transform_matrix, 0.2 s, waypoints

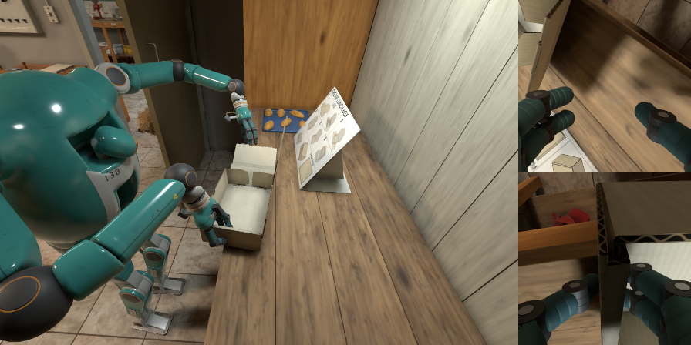R 481 -119 35, 36 3 -93, 3 100 4, 3, tips 0 -10 144, 12 11 146, -12 10 145. L 491 327 85, 32 -53 -78, -40 67 -62, 53, tips 0 35 145, 12 -35 146, -12 -34 147. Base. Camera 614 -509 599, -8 78 -62, 99 11 2
right matrix: -0.933 0.027 0.359 0.481 0.041 0.999 0.030 -0.119 -0.357 0.043 -0.933 0.035; gripper: 0.003; thumb: 0.000 -0.010 0.144; index: 0.012 0.011 0.146; middle: -0.012 0.010 0.145
left matrix: -0.861 -0.396 0.319 0.491 -0.508 0.675 -0.535 0.327 -0.003 -0.623 -0.783 0.085; gripper: 0.053; thumb: 0.000 0.035 0.145; index: 0.012 -0.035 0.146; middle: -0.012 -0.034 0.147
base: 0.000 0.000 0.000

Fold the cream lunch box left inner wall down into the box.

right matrix: -0.933 0.028 0.358 0.480 0.041 0.999 0.030 -0.119 -0.356 0.043 -0.933 0.033; gripper: 0.000; thumb: 0.000 0.011 0.133; index: 0.012 -0.004 0.139; middle: -0.012 -0.010 0.134
left matrix: -0.870 -0.384 0.310 0.496 -0.493 0.674 -0.550 0.317 0.002 -0.631 -0.776 0.084; thumb: 0.000 0.036 0.145; index: 0.012 -0.035 0.147
